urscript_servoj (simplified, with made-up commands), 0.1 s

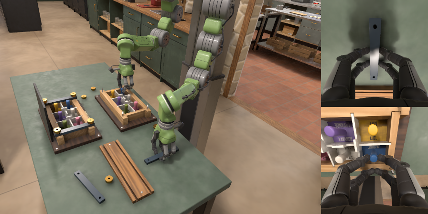R joints -22 -38 68 73 134 129 -114, 378 -79 78, 0 0 -100, -1 -100 0, 14, tips 19 -16 146, 18 14 146, -18 6 145, -18 -6 144. L joints 27 2 18 82 135 126 18, 441 383 15, 0 1 -100, 1 100 1, 20, tips 19 18 147, 18 -18 146, -18 -18 146, -18 18 146. Torso joints 829. Base. Camera 882 907 697, -51 -66 -55, -82 56 9
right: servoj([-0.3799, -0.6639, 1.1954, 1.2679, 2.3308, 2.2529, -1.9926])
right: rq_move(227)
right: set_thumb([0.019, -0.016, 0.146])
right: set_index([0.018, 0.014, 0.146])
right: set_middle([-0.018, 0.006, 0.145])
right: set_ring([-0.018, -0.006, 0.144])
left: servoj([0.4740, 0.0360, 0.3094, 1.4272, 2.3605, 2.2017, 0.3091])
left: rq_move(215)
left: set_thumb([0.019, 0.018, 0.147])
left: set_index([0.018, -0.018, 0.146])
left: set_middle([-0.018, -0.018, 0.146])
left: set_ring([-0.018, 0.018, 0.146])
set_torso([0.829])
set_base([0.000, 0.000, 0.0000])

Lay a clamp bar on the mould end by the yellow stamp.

right: servoj([-0.3800, -0.6637, 1.1939, 1.2686, 2.3325, 2.2510, -1.9910])
right: rq_move(224)
right: set_thumb([0.019, -0.018, 0.146])
right: set_middle([-0.018, 0.008, 0.145])
right: set_ring([-0.018, -0.008, 0.144])
left: servoj([0.4718, 0.0360, 0.3088, 1.4273, 2.3602, 2.2011, 0.3121])
left: rq_move(253)
left: set_thumb([0.019, -0.006, 0.136])
left: set_index([0.018, 0.012, 0.131])
left: set_middle([-0.018, 0.013, 0.131])
left: set_ring([-0.018, -0.013, 0.131])
set_base([0.000, 0.000, 0.0002])
